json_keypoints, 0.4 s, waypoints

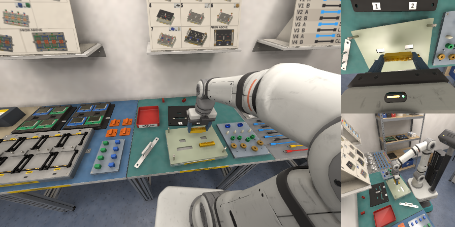R 369 42 113, 1 0 -100, 16 -99 0, 77. Base. Camera 6 155 549, 73 4 -68, 6 -100 0
{"arm": {"points": [367.8, 42.3, 233.4, 360.6, 89.8, 113.3, 376.5, -5.8, 113.6]}, "base": [0.0, 0.0, 0.000]}

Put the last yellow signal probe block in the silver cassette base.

{"arm": {"points": [314.8, 96.2, 209.2, 307.0, 139.9, 89.5, 322.1, 53.9, 89.0]}, "base": [0.8, 0.1, -0.001]}
